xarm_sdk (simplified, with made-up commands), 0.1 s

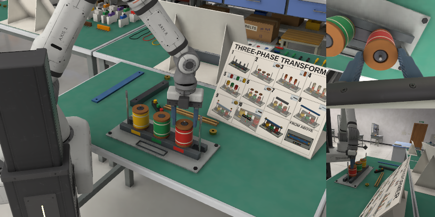R 55 -441 916, 0 0 -100, -36 -93 0, 58. Base. Camera -971 -178 1620, 84 -16 -52, -18 -98 0
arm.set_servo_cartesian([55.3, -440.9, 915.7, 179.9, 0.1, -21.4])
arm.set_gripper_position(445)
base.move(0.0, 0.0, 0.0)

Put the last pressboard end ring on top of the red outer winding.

arm.set_servo_cartesian([55.3, -440.1, 913.7, 179.9, 0.1, -21.4])
arm.set_gripper_position(561)
base.move(-0.1, 0.0, 0.0)
